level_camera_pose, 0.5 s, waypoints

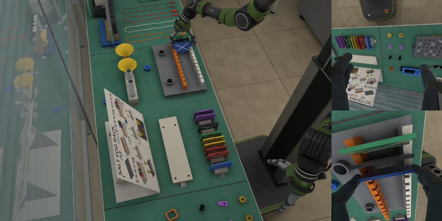R 92 1206 1272, 4 98 -19, 99 -2 10, 101, tips 0 -58 145, 12 53 148, -12 69 147. L 354 927 344, -18 96 22, 5 23 -97, 126, tips 0 75 145, 12 -74 147, -12 -74 147. Base. Camera 1299, 0 83 56, 100 0 0
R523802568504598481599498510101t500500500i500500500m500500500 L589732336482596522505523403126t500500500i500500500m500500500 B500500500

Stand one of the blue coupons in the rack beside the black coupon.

R523802568504598481599498510124t500484499i500517498
